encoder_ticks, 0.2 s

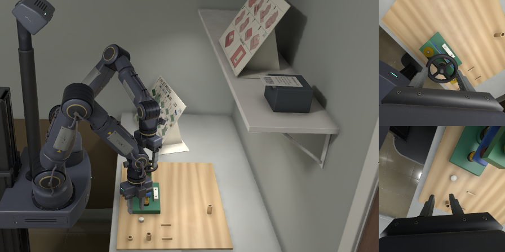R joints -11 21 -11 123 -26 39 81, 367 -217 111, 0 0 -100, 87 49 0, 37. L joints -16 41 32 95 -37 69 -72, 408 -27 201, 0 0 -100, 71 -71 0, 71. Torso joints 521. Base. Camera 354 -1588 1190, 12 88 -47, 99 -9 8
1926,2289,1923,3446,1754,2495,2975,37,1871,2509,2409,3126,1624,2837,1227,71,521,0,0,2048

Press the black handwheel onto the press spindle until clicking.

1926,2289,1923,3446,1754,2495,2975,37,1870,2509,2409,3125,1625,2839,1227,99,521,0,0,2048
